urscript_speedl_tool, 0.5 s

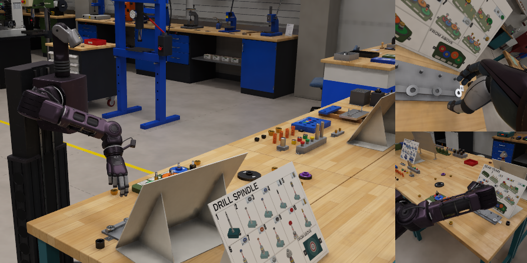R -242 689 1586, 0 100 0, 35 0 -94, 42, tips 13 12 105, 20 66 105, 6 66 105, -8 34 55, -18 33 50. Base. Camera 1671, 0 29 96, 100 -2 0

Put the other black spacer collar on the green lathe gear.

speedl(in_tool([-0.079, 0.107, 0.014, 0.00, 0.00, 0.23]), a=5)
rq_move(122)
set_thumb([0.000, 0.000, 0.000])
set_index([0.000, 0.000, 0.000])
set_middle([0.000, 0.000, 0.000])
set_ring([0.000, 0.000, 0.000])
set_little([0.000, 0.000, 0.000])
set_base([0.000, 0.000, 0.000])
